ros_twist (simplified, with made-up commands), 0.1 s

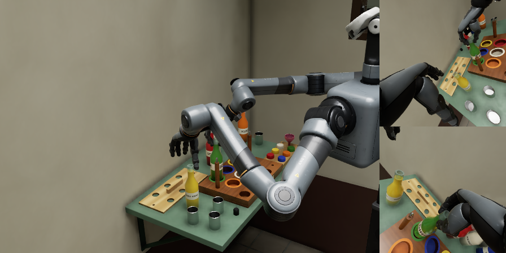R 535 246 202, 3 1 -100, 85 53 3, 15, tips 17 33 123, 25 64 124, 6 64 124, -13 42 56. L 414 483 268, 0 1 -100, -97 23 1, 96, tips 17 13 122, 29 -106 123, 6 -107 125, -18 -107 121. Base. Camera -596 1237 960, 73 -55 -41, -62 -78 -5

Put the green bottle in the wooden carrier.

right_twist: {linear: {x: 0.000, y: 0.000, z: -0.057}, angular: {x: 0.00, y: 0.00, z: 0.00}}
right_gripper: {position: 0.000}
right_thumb: {thumb_x: 0.000, thumb_y: 0.000, thumb_z: 0.000}
right_index: {index_x: 0.000, index_y: 0.000, index_z: 0.000}
right_middle: {middle_x: 0.000, middle_y: 0.000, middle_z: 0.000}
right_ring: {ring_x: 0.000, ring_y: 0.000, ring_z: 0.000}
left_twist: {linear: {x: 0.000, y: 0.000, z: 0.000}, angular: {x: 0.00, y: 0.00, z: 0.00}}
left_gripper: {position: 0.096}
left_thumb: {thumb_x: 0.000, thumb_y: 0.000, thumb_z: 0.000}
left_index: {index_x: 0.000, index_y: 0.000, index_z: 0.000}
left_middle: {middle_x: 0.000, middle_y: 0.000, middle_z: 0.000}
left_ring: {ring_x: 0.000, ring_y: 0.000, ring_z: 0.000}
cmd_vel: {linear: {x: 0.000, y: 0.000}, angular: {z: 0.00}}
